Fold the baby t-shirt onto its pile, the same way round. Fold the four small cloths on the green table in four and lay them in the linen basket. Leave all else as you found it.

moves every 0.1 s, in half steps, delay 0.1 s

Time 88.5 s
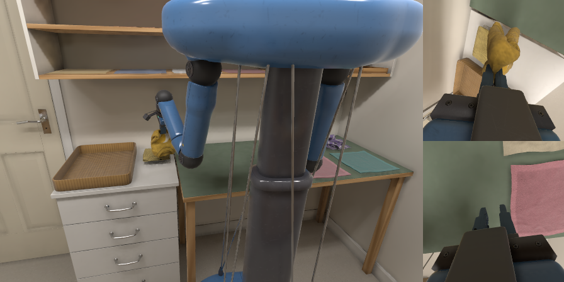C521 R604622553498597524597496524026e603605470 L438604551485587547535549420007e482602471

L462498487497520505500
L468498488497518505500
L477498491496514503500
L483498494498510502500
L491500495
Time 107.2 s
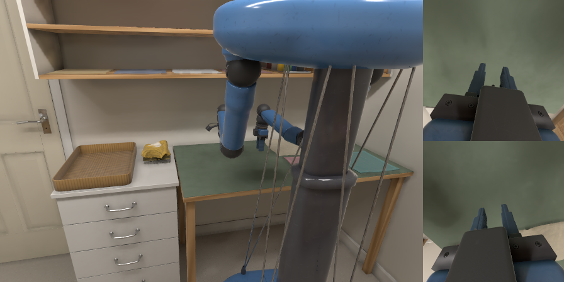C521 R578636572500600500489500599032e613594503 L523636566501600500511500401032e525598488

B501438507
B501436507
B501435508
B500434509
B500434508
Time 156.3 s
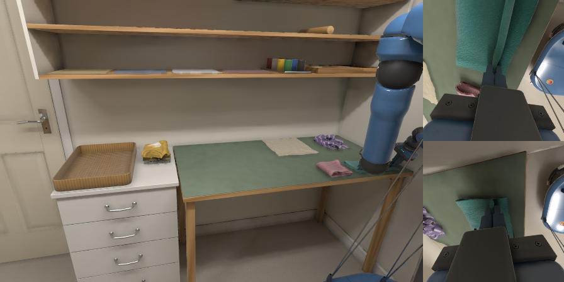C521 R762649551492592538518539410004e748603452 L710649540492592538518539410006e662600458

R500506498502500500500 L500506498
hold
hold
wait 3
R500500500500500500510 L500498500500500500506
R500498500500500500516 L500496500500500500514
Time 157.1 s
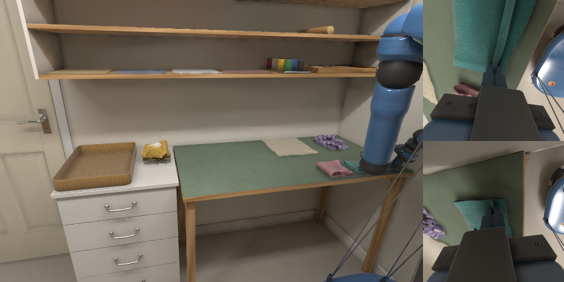C521 R762650550492591540517540410004e747603450 L710650540492591540518541410006e661600457

hold
R500496500 L500496500
hold
hold
R501500496496500499500 L499500496494500499500
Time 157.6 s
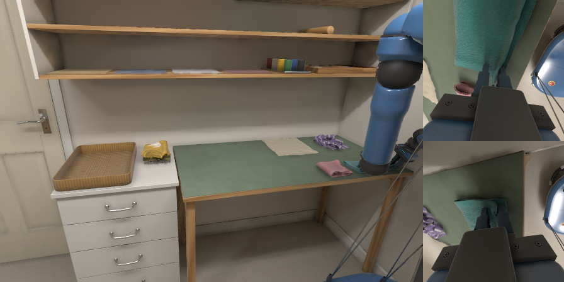C521 R762649550492591540517540410020e747603450 L710649540492591540518541410020e661600457

R503500490490500497500 L501500490490500497500
R502498488488500498500 L502498488488500498500
R502496486488500498500 L504496485488500498500
R504494483488500498500 L504494483488500498500
R506488483488500498500 L503490481488500498500
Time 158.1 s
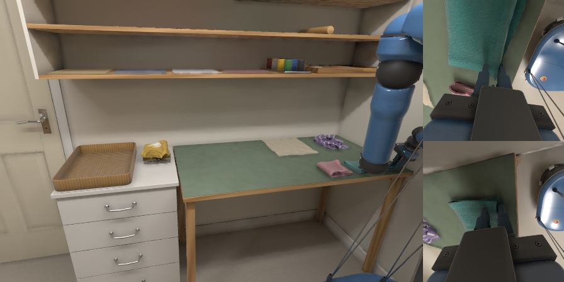C521 R763649547494595529518530406020e748603452 L710649536494595529519530406020e662600459

R505482479488500498500 L505482479488500498500
R505476475488500498500 L505476477488500498500
R505474477488500498500 L505472477488500498500
R503474481488500498500 L503474481488500498500
R503484492 L501484490
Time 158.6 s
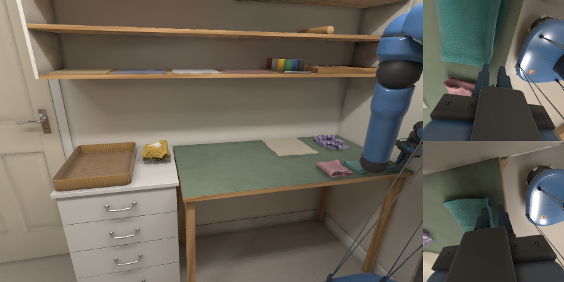C521 R764643541496598519519520404020e748603454 L711643531496598519519520404020e662599459

R502496498498500498500 L500496498498500498500
R500500500
L500500500
hold
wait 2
L502500498
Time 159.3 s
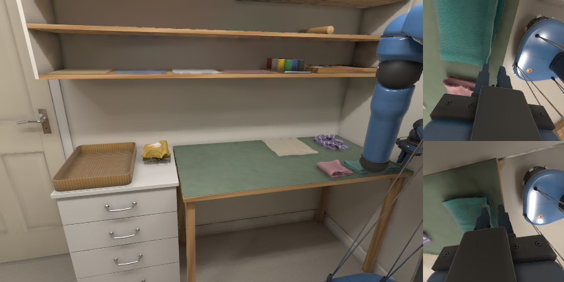C521 R764642540497598517519517403020e749603455 L711642530497598517519517403020e663599460

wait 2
L500498500
hold
R496500501500496500500 L496498501500496500500
R486500502498490498500 L488498502498490498500
R476498501497482496500 L478498503497482496503
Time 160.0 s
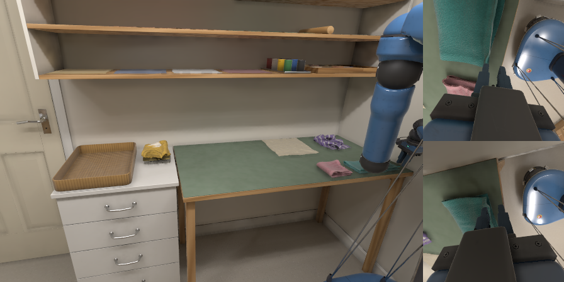C521 R764642541496598517520517404020e749603455 L711642530497598517520517404020e663599460

R466498503497476496500 L470496504497476496500
R462498503497472496503 L466496505497472496505
R460498506497470496500 L464496505497470496500
R460498506497470496504 L464496505497470494507
R460498506497470496500 L466496505497470494500
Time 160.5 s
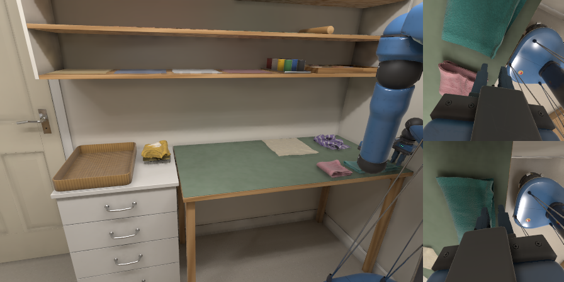C521 R754642542497599513545513412024e750603457 L702641531497599513545513412027e659600460

R460498506497470496500 L464496505495470497500
R460498506497472496500 L465496507495472497500
R460498506497472496500 L467496507497472494503
R462496505495470497500 L466496505497470494500
R462496503495470495504 L464494505497470496500
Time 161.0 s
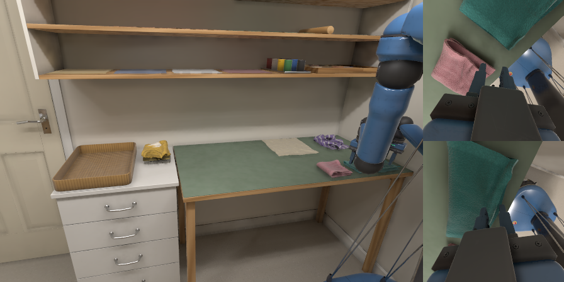C521 R743641544498600510569509428024e750603462 L693640533499600509569507428030e656600460

R460498504497470494500 L464494505497472496500
R460498506497470496505 L464496505497472496504
R460498506497472496500 L464498505495470497500
R460498506497472496505 L466496505495470495500
R460498506497470496500 L466494505497470494500
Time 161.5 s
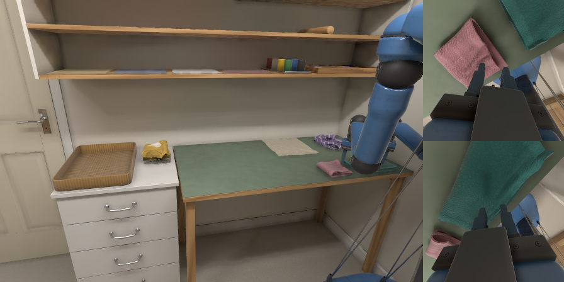C521 R733641545500600506585503447029e749603466 L684639535500600506585503448034e654600460

R462498503497470496500 L464496505497470496504
R460498504497470496500 L464496505497472496500
R460498506495470497503 L466496505497472494500
R460498506495470497500 L466496505497470494500
R460498506497472496500 L464496505497470496504
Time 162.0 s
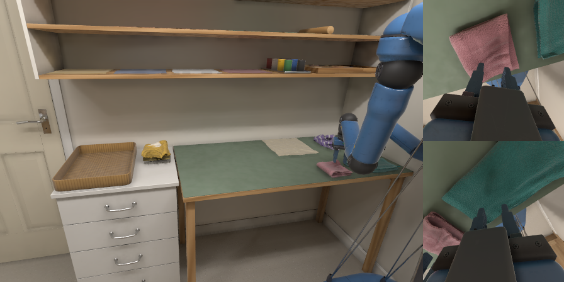C521 R721640547503600503597498477033e745602473 L673638536505600504597496477038e650601460

R462498505497472494500 L464494505497470496500
R462498503497470494500 L466494505497472496500
R460498504497470496500 L467496507497472494500
R462498505497472496503 L467496507497472494503
R466498505497476496500 L470496504495476497500
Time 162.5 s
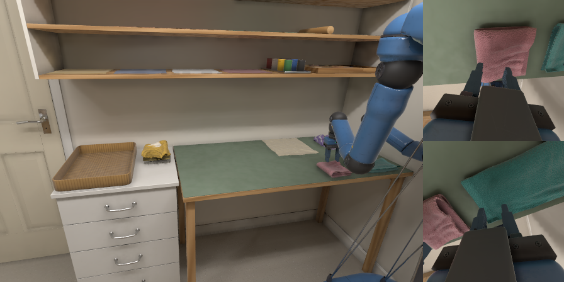C521 R710640548507600502600493505033e740601479 L664636538509600503599491505045e647601461

R474498504498480498500 L476496503498480498500
R482498503498486500500 L484498502500486498500
R490498501500492500500 L492498499500492498500
R496498501
hold
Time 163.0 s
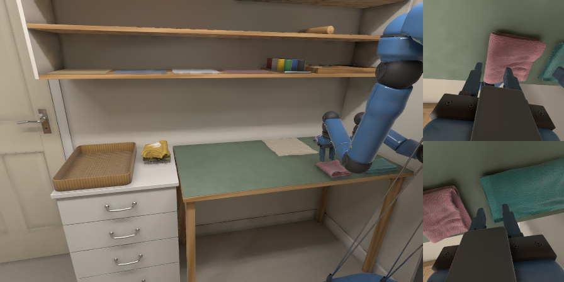C521 R704640549508600502598492519036e738600481 L659636539511599502598489519045e646601461

R500500500500500500500 L500500500
hold
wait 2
R502514500
R502530500
R504534499
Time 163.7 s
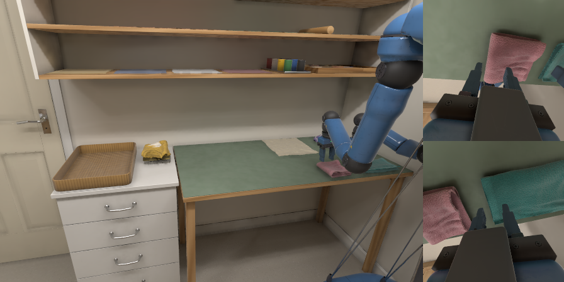C521 R704642549508600502598491519036e738600481 L659636539511599502598489519045e646601461

R504532501
R502530502
R500528500
R500522500
R500516500
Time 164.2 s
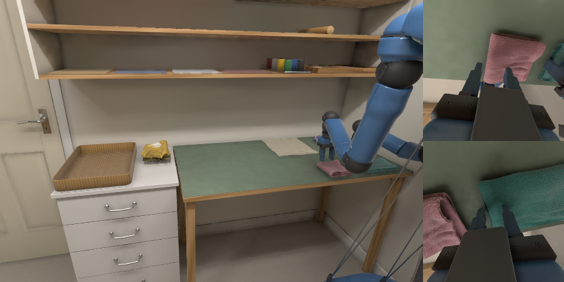C521 R705651550508600502598491519036e739601479 L659636539511599502598489519045e646601461

R500510500
R500508500
R500506500
R500506500
hold
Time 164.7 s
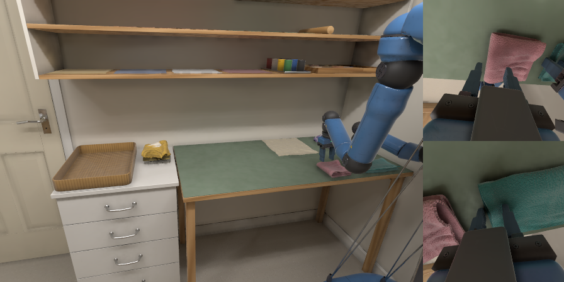C521 R705653550509600502598491519036e739601479 L659636539511599502598489519045e646601461

hold
R500506500498500500496
hold
hold
hold
R498506498500500502497
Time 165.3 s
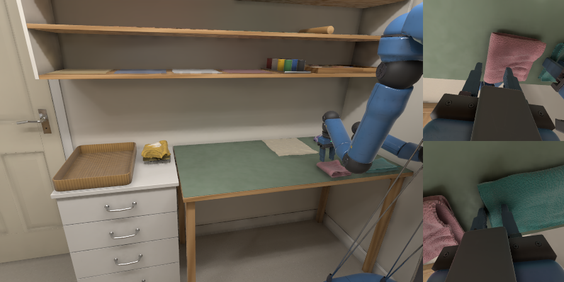C521 R705653550509600502598491519032e739601480 L659636539511599502598489519045e646601461

hold
R498506498498500502497
R500506498
R502506500500498502494
R502506500
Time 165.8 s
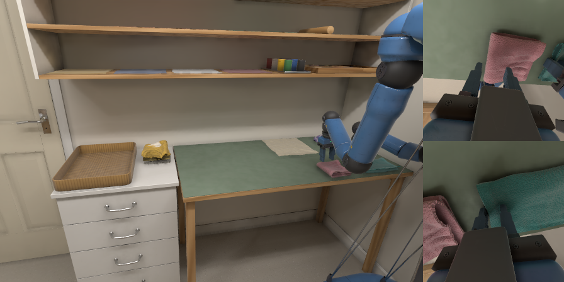C521 R706653550509600502598491519023e739601479 L659636539511599502598489519045e646601461

R502506500498500502495
R504506499
R502506500498500502495
R504506499
R504506499500500500494
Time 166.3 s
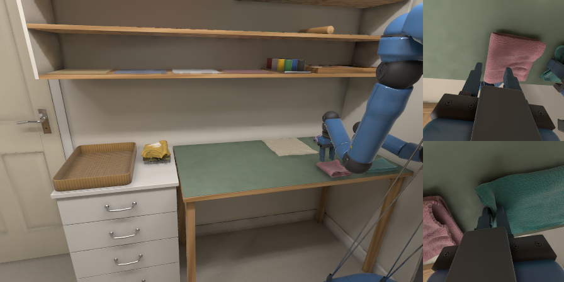C521 R707652550509600502598491519015e740601479 L659636539511599502598489519045e646601461

R504508499
R502508500498500502497
R504508499
R504508499
hold
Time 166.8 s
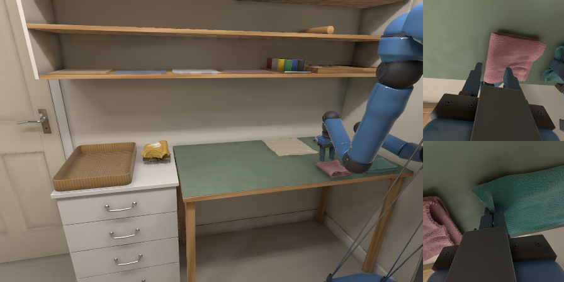C521 R708652550508600502598491519007e740601479 L659636539511599502598489519045e646601461

hold
L500500502
hold
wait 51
R500498498502500500500
R498486498503500504500
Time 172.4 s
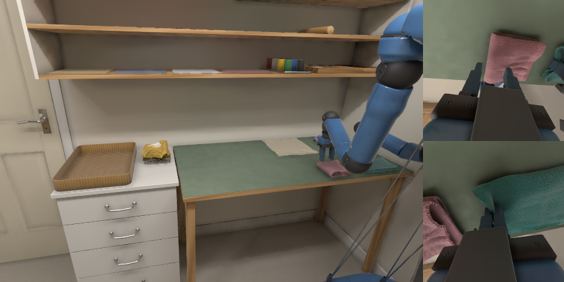C521 R708652550508600502598491519007e740601479 L659636539511599502598489519045e646601461

R496470499505500505500
R496456499507500507500
R500450498509498509500
R506450501510498511500
R512456502510500511500
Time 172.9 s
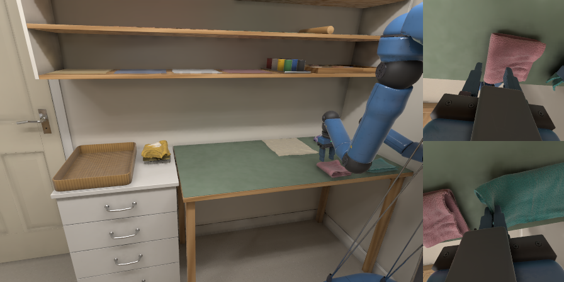C521 R708641550501600510598498520007e742602475 L659636539511599502598489519045e646601461

R519462505509500509500
R527468506507500507500
R533472505505500507500
R535478507505500505500
R533484507503500506500
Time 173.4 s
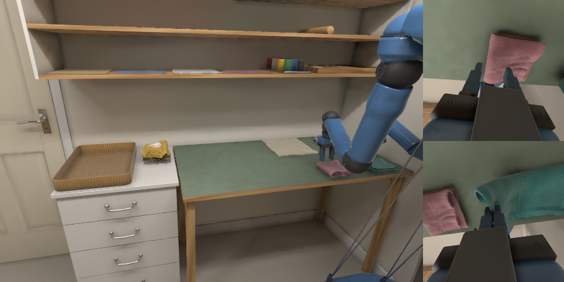C521 R715632552493598516598503520007e746603472 L659636539511599502598489519045e646601461

R529490506503500504500
R523494505502500502500
R510498503
hold
hold
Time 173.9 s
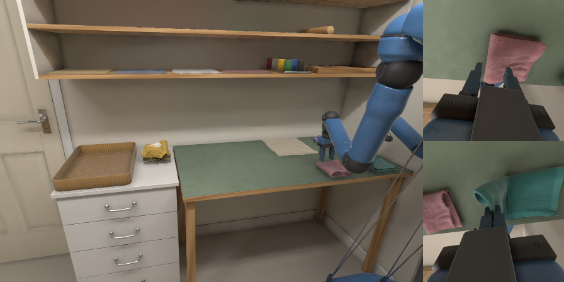C521 R720631553491598518598505520007e747603471 L659636539511599502598489519045e646601461

hold
hold
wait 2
R510498503
R523498505500500502500
R537498507499500504500
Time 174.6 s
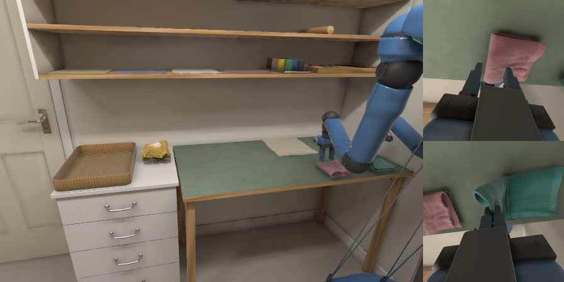C521 R722630553491598518598506520007e747603471 L659636539511599502598489519045e646601461

R546498508499500504500
R548498509499498504500
R548498509499498504500
R544500508
R544504508498500502500
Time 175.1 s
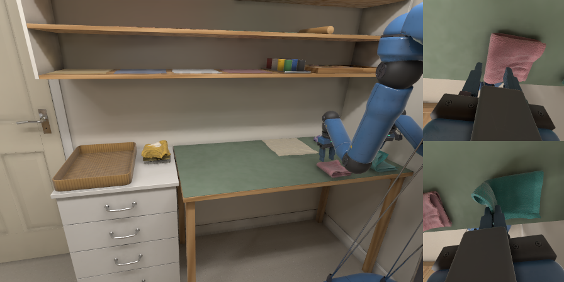C521 R735630555487598516597510521007e749603472 L659636539511599502598489519045e646601461

R544510510496500503500
R546516510494500501500
R544522508494500499500
R542526508496500499500
R538530509496500499500
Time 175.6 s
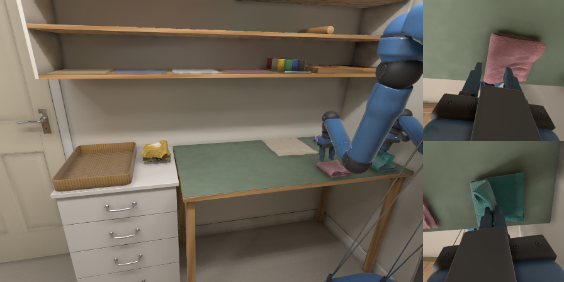C521 R748635558486598512597512520007e751602475 L659636539511599502598489519045e646601461

R535532507494500499500
R531534506492500499500
R529534506492500497500
R523534505493500495500
R519532503493500495500
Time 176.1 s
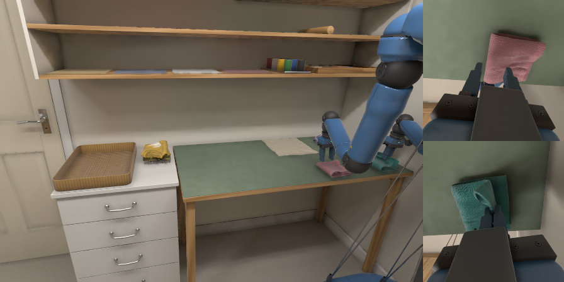C521 R756645559487599505597511520007e753602479 L659636539511599502598489519045e646601461

R512524502494500497500
R508516501
R504510499
hold
hold
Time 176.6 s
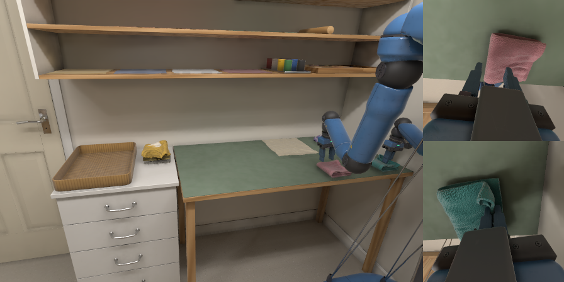C521 R758649560489599502597511519007e753601480 L659636539511599502598489519045e646601461

R500500500500500498506
R500498500500500498515
R500498500500500498500
R500500500499500496500
R500500500501500496500
R500498500501500496500
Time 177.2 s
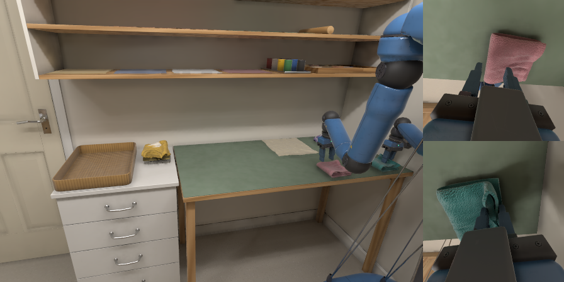C521 R758649560491600501598509519022e753601481 L659636539511599502598489519045e646601461

R502498500501500494500
R506498501501500492500
R508498501503500492500
R508498501503500492497
R508494501501500492509
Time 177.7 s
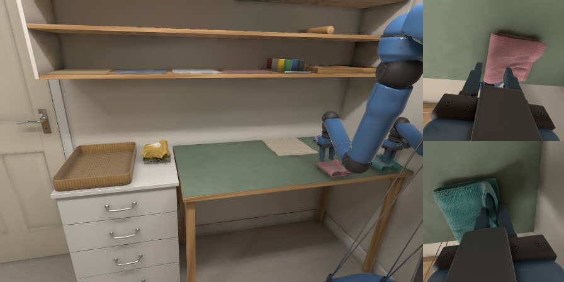C521 R759648560498600503598502519022e752601479 L659636539511599502598489519045e646601461

R510488503501500492500
R506482503503500492500
R500476500501500494500
R498474498499500496500
R500476500501500496500
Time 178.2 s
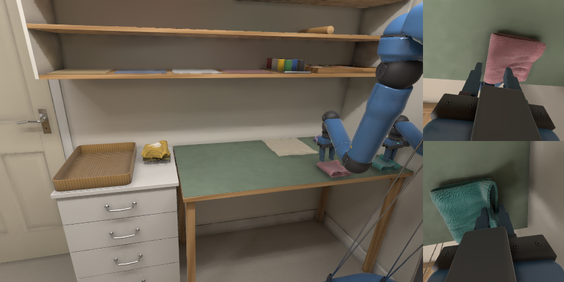C521 R761645560504600504598495519021e752601480 L659636539511599502598489519045e646601461

R500486500
hold
hold
hold
hold
hold
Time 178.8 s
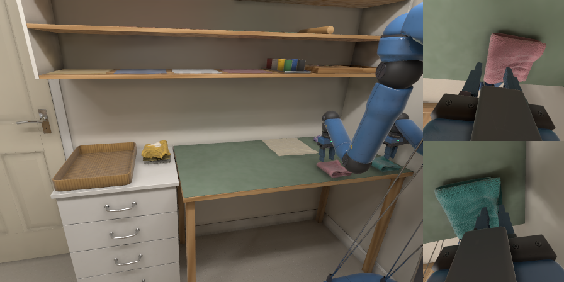C521 R761641560506600505598493519021e751601480 L659636539511599502598489519045e646601461

hold
R490492497500500500504
R479484495500500498510
R469478492501500496500
R458476492501500496516
R452482491499500496500
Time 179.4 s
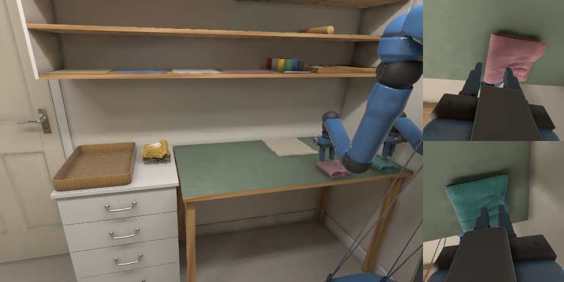C521 R754637559509599505598491519021e750601479 L659636539511599502598489519045e646601461

R450490491500500498520
R450496491498500498500
R452498491497500496503
R454500492498500498500
R460500491496500501500
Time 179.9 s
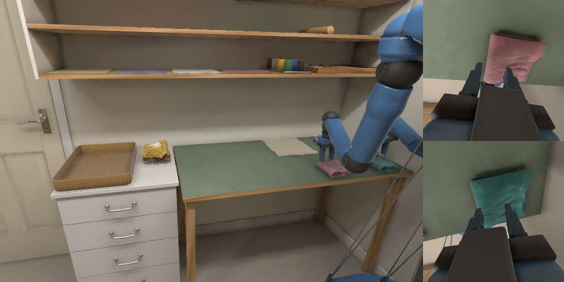C521 R742636557512599504597488519045e747601479 L659636539511599502598489519045e646601461

R469498492
R479500495500500498500
R490500497
hold
hold
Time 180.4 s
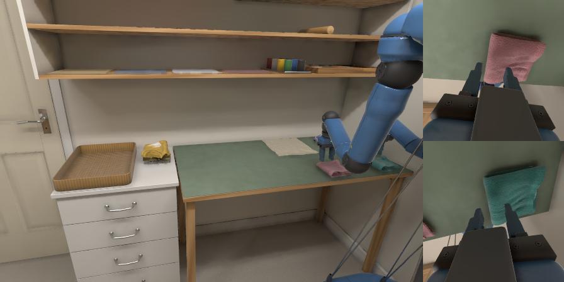C521 R735636556512599503597487519045e745601480 L659636539511599502598489519045e646601461

R502514500 L502514500
R504528499500500498500 L504528499499500496497
R506534497 L504534497
R506532499502500498497 L502532498501500496500
R506532499501500496500 L504532497501500496500
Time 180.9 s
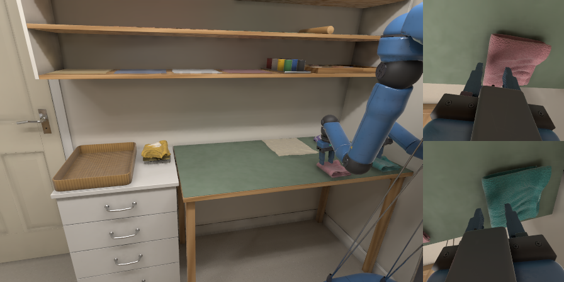C521 R736643556514599503597486519045e746602478 L659643539513599502597487519042e646601460

R504532497 L504532497501500496500
R502530498 L502530500
R500526498 L500526500
R500520500 L500520500
R500516500 L500516500
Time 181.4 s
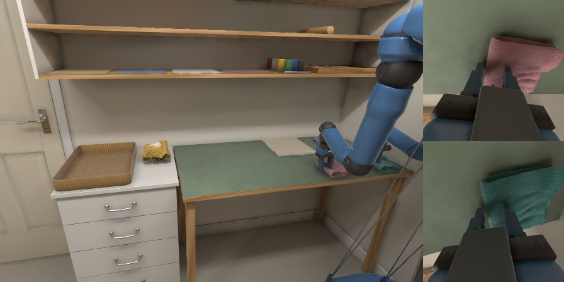C521 R737650555515599503597485519041e746602476 L660650538515599503597485519042e646601458

R500512500 L500512500
R500510500 L500510500
R500510500 L500510500
hold
hold
R502508500498500500495 L500508500500498500495
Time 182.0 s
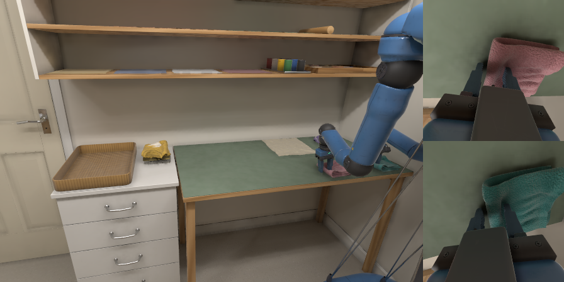C521 R737652555516599504597484519042e746602476 L660652538516599503597484519042e646601458

hold
L500508500498500502500
hold
R498508500
hold
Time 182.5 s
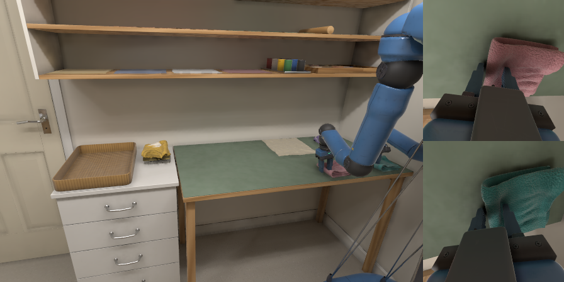C521 R737652555516599504597483519037e746602476 L660652539516599504597483519038e646601458

R500508500498500502495 L498508500498500502495
L500508500
R502508500498500502495 L500508500498500502494
R504508501 L502508500
R502508502498500502494 L502508500498498502494
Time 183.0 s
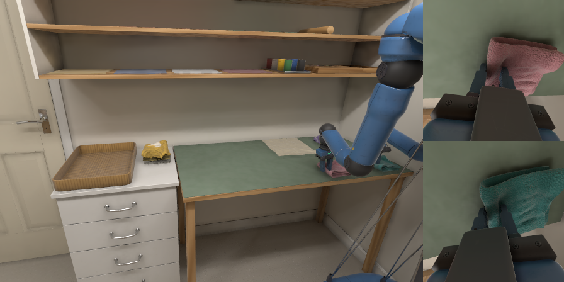C521 R738652556516599503597484519028e746602476 L661652539516599504597483519028e646601458

R504508501 L502508500
R504508501498500502494 L502508502498500502494
R504508501 L504508501
R504508501498500500494 L504508501498500502493
R504508501 L506508501
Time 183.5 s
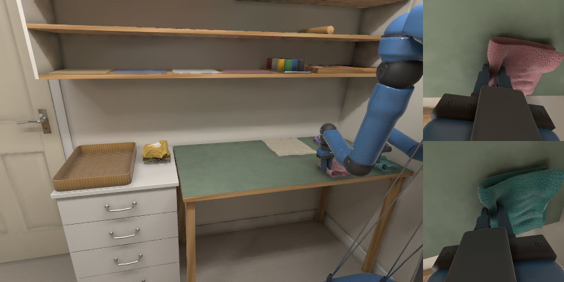C521 R739651556516599503597484519016e746602477 L662651539516599504597484519017e646601458

R506508501498498502493 L508510501498500500493
L508510503
R506510503500500500493 L508510501500500500495
R506510503
R506510501498500500494 L504512501500500500495
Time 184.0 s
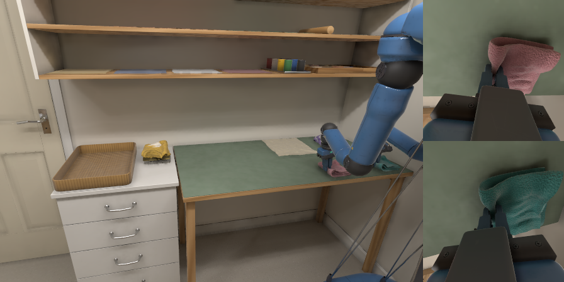C521 R739651556515599504597484519012e747602476 L662651539515599504597484519010e646601458

R506510501498500500494 L504512501498500500495
R506510501500500498494 L504512501498500500495
hold
hold
hold
